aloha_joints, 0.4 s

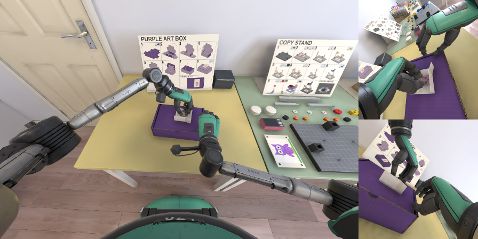R joints 30 43 -70 129 -39 -84 85, 447 -95 854, 61 -7 -79, 78 -10 61, 21, tips 15 30 124, 21 66 125, 4 66 125, -13 66 121, -28 69 110. L joints 62 25 -60 83 -98 67 146, 508 -20 849, -7 -5 -100, -18 98 -4, 9, tips 15 -35 124, 21 -58 125, 4 -60 126, -13 -59 121, -28 -61 109. Torso joints 239. Base. Head 0 45. Camera 134 1 1283, 61 0 -79, 0 -100 0
[1.089, 0.437, -1.055, 1.457, -1.711, 1.162, 2.549, 0.09, 0.015, -0.035, 0.124, 0.021, -0.058, 0.125, 0.004, -0.060, 0.126, -0.013, -0.059, 0.121, -0.028, -0.061, 0.109, 0.522, 0.748, -1.228, 2.254, -0.687, -1.461, 1.477, 0.22, 0.015, 0.030, 0.124, 0.021, 0.066, 0.125, 0.004, 0.066, 0.125, -0.013, 0.066, 0.121, -0.028, 0.069, 0.110, 0.239, 0.000, 0.000, 0.000, 0.001, 0.785]

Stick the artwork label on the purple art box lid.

[1.064, 0.475, -1.064, 1.542, -1.722, 1.166, 2.597, 0.13, 0.015, -0.035, 0.124, 0.021, -0.059, 0.125, 0.004, -0.066, 0.129, -0.013, -0.059, 0.121, -0.028, -0.061, 0.109, 0.522, 0.747, -1.230, 2.243, -0.686, -1.456, 1.480, 0.36, 0.016, 0.016, 0.126, 0.021, 0.066, 0.125, 0.004, 0.066, 0.125, -0.013, 0.066, 0.121, -0.028, 0.069, 0.110, 0.238, 0.000, 0.000, 0.000, 0.002, 0.785]
